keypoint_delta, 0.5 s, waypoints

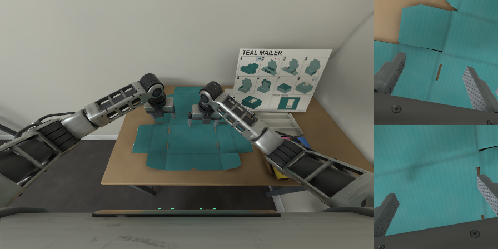R 77 488 344, -1 100 10, 100 1 0, 110. L -107 463 367, 2 98 17, 100 -3 1, 80. Base. Head 0 55. Camera 534, 0 82 57, 100 0 0

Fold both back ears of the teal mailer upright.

R582482565487496478496504478 L479515558536499461476507459 B500500500
